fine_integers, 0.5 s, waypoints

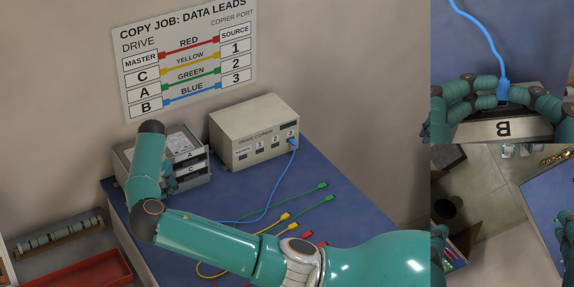R 332 -164 324, 0 0 -100, 0 100 0, 126, tips 0 -75 146, 12 74 147, -12 74 147. L 483 555 35, 7 6 -100, -28 96 4, 8, tips 0 14 129, 12 -12 130, -12 -12 130. Base. Camera -852 407 1290, 78 -1 -63, -4 -100 -4
33215,-16445,32438,25,31394,54,12610,0,-7488,14559,1151,7362,14674,-1152,7362,14674,48346,55475,3459,-4337,30291,743,834,0,1375,12882,1151,-1186,13034,-1152,-1151,13018,0,0,0

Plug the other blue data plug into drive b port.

33430,-16333,32397,25,31412,39,12610,0,-7487,14560,1151,7360,14675,-1152,7360,14675,49402,56080,3368,-3644,29980,947,0,0,136,12059,1151,21,12436,-1151,50,12418,8,5,-1
